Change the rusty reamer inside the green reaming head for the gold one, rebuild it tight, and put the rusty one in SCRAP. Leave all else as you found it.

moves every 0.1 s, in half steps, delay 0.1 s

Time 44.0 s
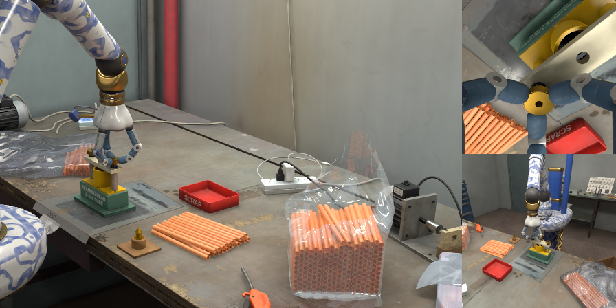C519 R436648672500600500541500591019t500482631i515509631m484507632e408539612

R499498502500380500500
R500500500500380500500
R498500499500380500500m508499496
R498498499499380502500
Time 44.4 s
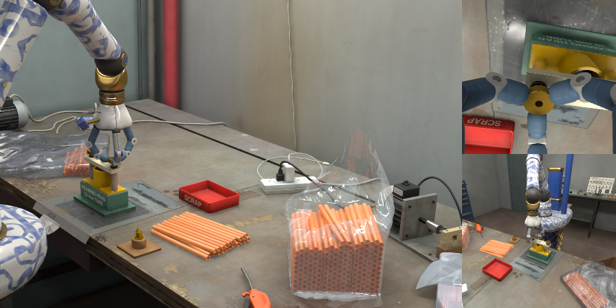C519 R436648672501600500456500590019t500482631i515509631m484507631e413540609

R500496500501380503500
R500496500502384501500
R500496500500406500500
R498498499500432500500
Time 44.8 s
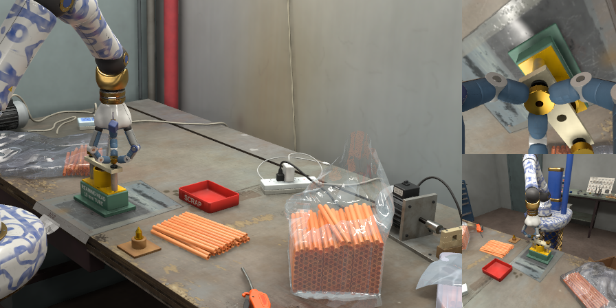C519 R436647672500600500404500527019t500482631i516509631m485508631e419541606

R500500500500464500500
R500500500500486500500
R500498500500498500500i494497497m506499497
Rt500502499i495498498m505500498
